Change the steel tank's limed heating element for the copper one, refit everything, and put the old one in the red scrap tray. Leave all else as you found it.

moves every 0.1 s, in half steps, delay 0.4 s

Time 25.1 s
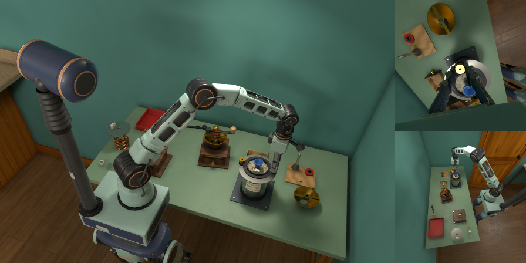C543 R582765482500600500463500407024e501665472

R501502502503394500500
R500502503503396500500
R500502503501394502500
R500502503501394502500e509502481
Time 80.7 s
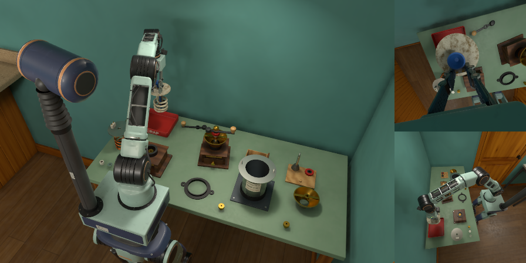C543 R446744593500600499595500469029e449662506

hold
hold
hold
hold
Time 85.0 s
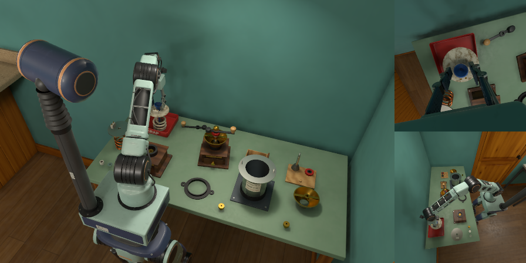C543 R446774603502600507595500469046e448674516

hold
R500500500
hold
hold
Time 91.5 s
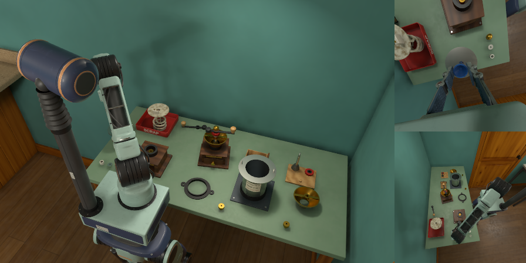C543 R397771567507600497465500406038e417657498

hold
hold
R500498500500500500520
hold
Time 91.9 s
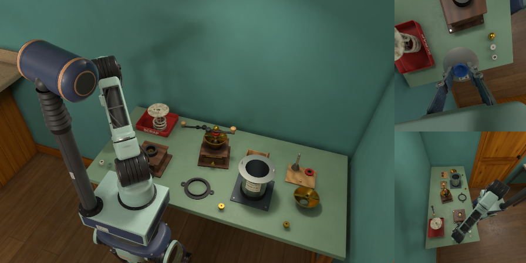C543 R397774567507600497465500406038e417658499

R500500500
hold
hold
hold
R494504502
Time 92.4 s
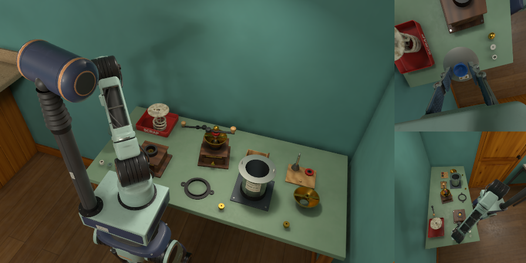C543 R397774567507600497465500406054e417658499

R485512506501500504500
R477520509502500506500
R475520510503500508500
R473520507503500508500
R477518506503500508500
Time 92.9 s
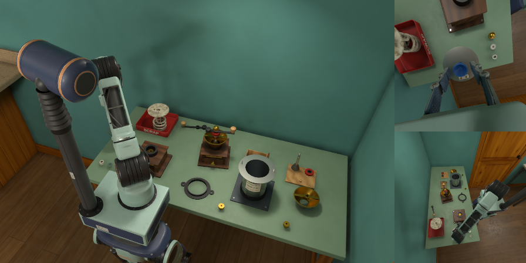C543 R395776567506600498465500406058e416659500

R485514506
hold
R497502500
R499500498501500502460
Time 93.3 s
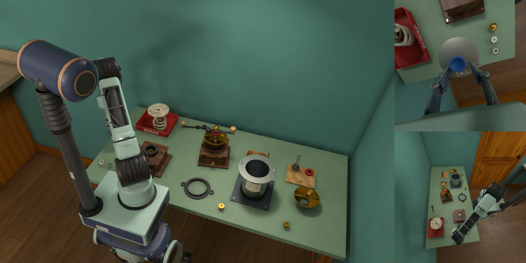C543 R390780569501600499465500406058e416661502

hold
hold
hold
hold
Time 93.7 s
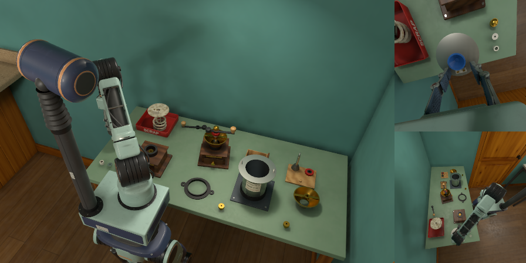C543 R389781569500600500465500406058e415662502

hold
hold
hold
hold
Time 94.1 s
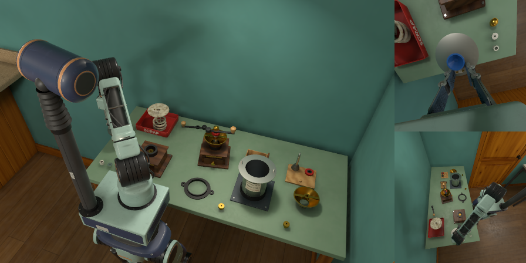C543 R389781569500600500465500406030e416661502

hold
R500478500
R501452502500496500500
R507422500500490500500
R513404498500484500500
R527396496500480500500
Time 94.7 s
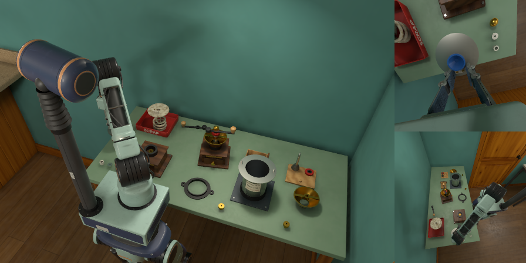C543 R389780569500600500465500406029e416661502

R540398494499478498500
R553406492500478500500
R565412491500480500500
R576422486499480498500
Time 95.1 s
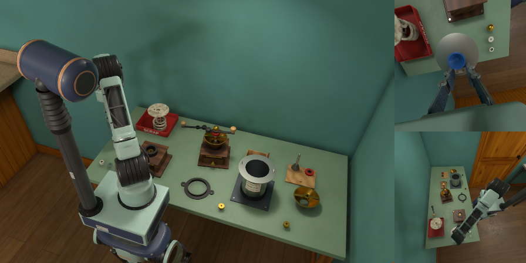C543 R391763569499600500474500404029e420653495

R583430486499480498500
R587440485500478500500
R592446481500478500500
R595452479499480498500
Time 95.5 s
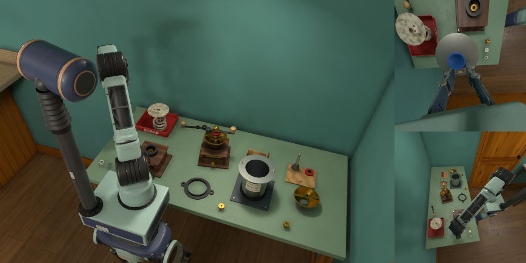C543 R402746567499600501487501401029e427647488

R595456479499480498500
R600462478499480498500
R602466475499480498500
R602470472500478500500
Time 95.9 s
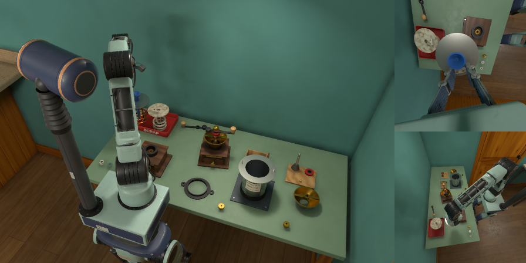C543 R423731563499600501506501400029e436640478

R599474470500478500500
R602478467499480498500
R601480466499480498500
R598482462500480497500
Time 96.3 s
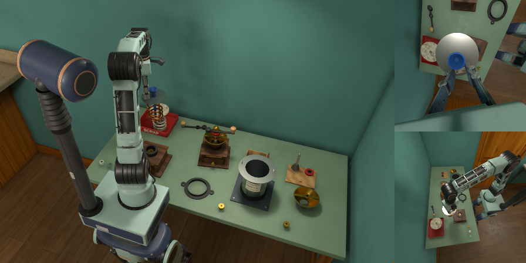C543 R445723558499600500521500402029e442638471

R599484460502478499500
R598486455500478500500
R599488452499480498500
R595488450500480497500
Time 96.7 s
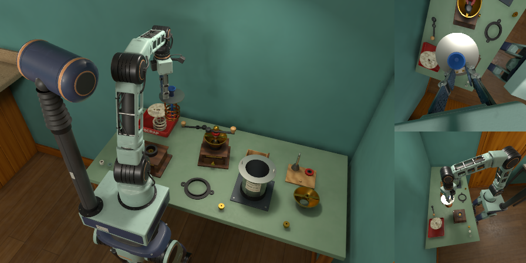C543 R464719551499600500534500406029e445637468

R594490446500478497500
R591492445500478500500
R592492443499480498500
R589494439499480498500
